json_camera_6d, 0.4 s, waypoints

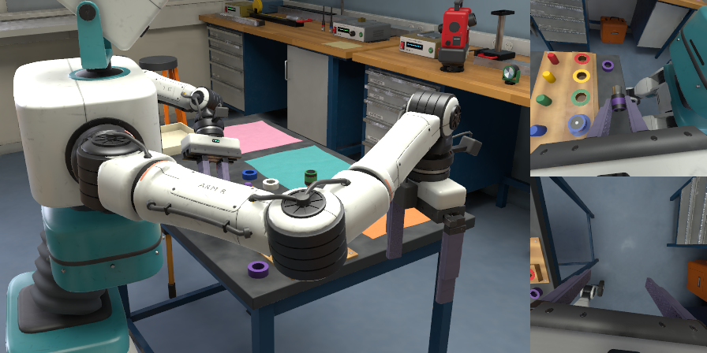R 240 149 961, 2 92 39, 35 36 -86, 128. L -103 72 1331, 13 94 -31, -83 -7 -55, 31. Base. Camera 628, -2 -92 -39
{"right": {"position": [0.240, 0.149, 0.961], "rotation": [0.935, -0.152, 0.320, 0.354, 0.356, -0.865], "gripper": 0.128}, "left": {"position": [-0.103, 0.072, 1.331], "rotation": [0.539, -0.328, -0.776, -0.833, -0.070, -0.549], "gripper": 0.031}, "base": [0.000, 0.000, 0.000]}

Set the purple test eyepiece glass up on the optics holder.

{"right": {"position": [0.240, 0.149, 0.961], "rotation": [0.935, -0.152, 0.320, 0.354, 0.355, -0.865], "gripper": 0.128}, "left": {"position": [-0.106, 0.034, 1.345], "rotation": [0.867, -0.277, -0.414, -0.478, -0.233, -0.847], "gripper": 0.024}, "base": [0.000, 0.000, 0.000]}
